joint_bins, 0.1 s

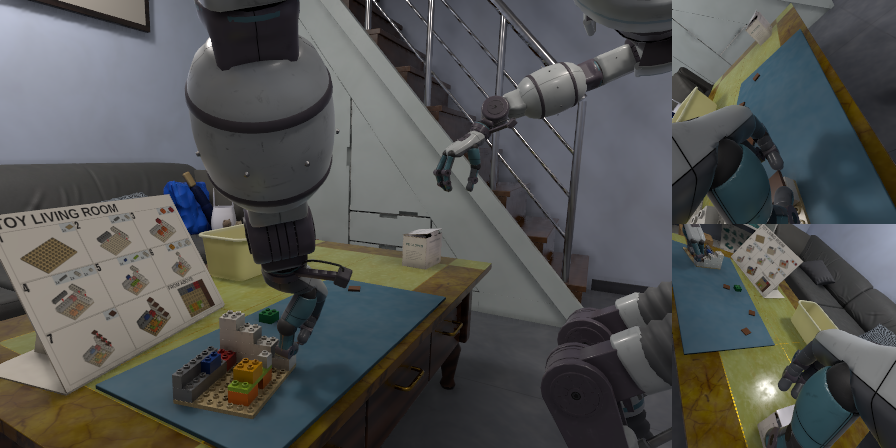R joints 80 97 -68 119 106 -34 -36, 543 -458 276, 0 0 -100, 70 71 0, 50, tips 22 23 153, 30 93 155, 6 93 154. L joints 126 67 -145 111 80 -2 -36, 542 334 48, 20 7 -98, -30 95 0, 12, tips 24 -35 133, 26 -82 136, 9 -55 81. Torso joints 288. Camera 105 865 369, 55 -82 -16, -83 -56 1

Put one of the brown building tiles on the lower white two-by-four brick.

128 128 128 128 128 128 128 106 128 128 128 128 128 128 128 128 128 129 125 125 126 141 130 114 0 128 128 128 128 128 128 128 128 128 128
